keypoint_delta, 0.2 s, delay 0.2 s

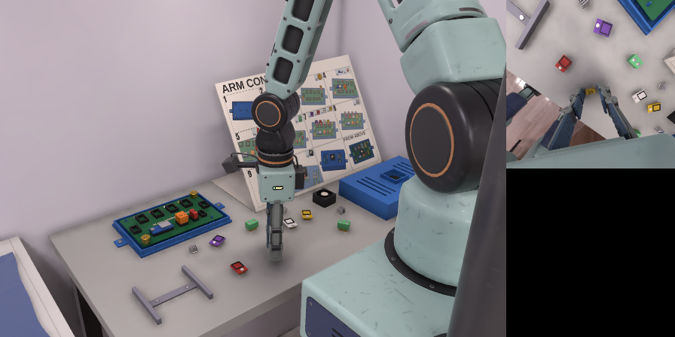R 34 567 800, 0 100 1, -6 -1 100, 32. Base. Camera 598, -1 45 89, 100 1 0

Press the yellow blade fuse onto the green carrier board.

R500500500498499532502500468 B500500500
